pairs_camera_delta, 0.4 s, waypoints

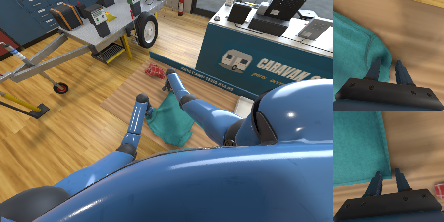R 47 -183 994, 6 37 93, -85 -47 25, 38. L -147 33 879, 1 47 88, -85 -47 25, 42. Base. Head -18 62. Camera 808, 0 -47 -88

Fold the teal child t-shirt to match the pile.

R: position x=+3 y=+3 z=+2 rotation rx=-0.1 ry=+0.0 rz=+0.0 grip=-13 | L: position x=+2 y=+3 z=+1 rotation rx=+0.0 ry=-0.2 rz=+0.1 grip=-14
